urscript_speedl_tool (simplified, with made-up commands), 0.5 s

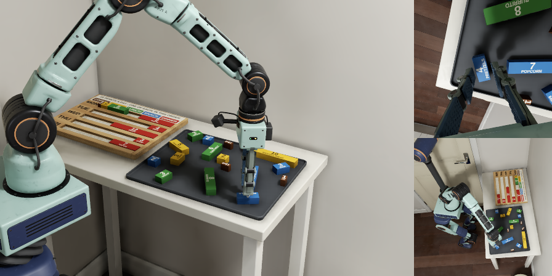R 114 785 1273, -1 100 1, -6 -1 100, 35. Base. Camera 845, 1 46 89, 100 -1 0

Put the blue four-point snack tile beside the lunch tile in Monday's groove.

speedl(in_tool([-0.004, -0.006, 0.011, 0.00, 0.01, 0.03]), a=5)
rq_move(190)
set_base([0.000, 0.000, 0.000])
